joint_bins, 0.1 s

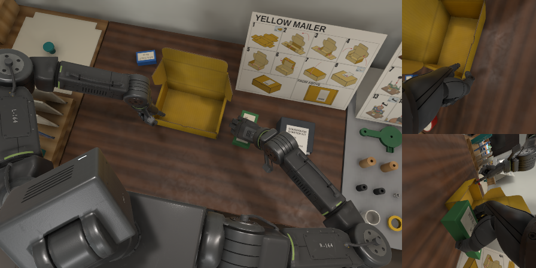R joints 11 71 -36 128 64 -39 -47, 414 -212 905, 47 -6 -88, 12 99 0, 50, tips 13 7 105, 17 70 105, 4 70 105, -10 71 102, -23 67 92. L joints 90 36 -116 114 81 -69 45, 370 123 891, -52 37 -77, -64 43 64, 0, tips 36 -67 75, 22 -124 77, 4 -30 61, -8 -28 55, -17 -29 51. Torso joints 763. Base. Camera 104 -131 1830, 28 6 -96, 20 -98 0

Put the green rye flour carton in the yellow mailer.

129 124 127 129 123 124 132 113 128 128 128 128 128 128 128 128 128 128 128 128 128 128 128 131 138 127 134 119 131 120 0 128 128 128 128 129 129 128 128 128 128 128 128 128 128 128 128 128 128 128
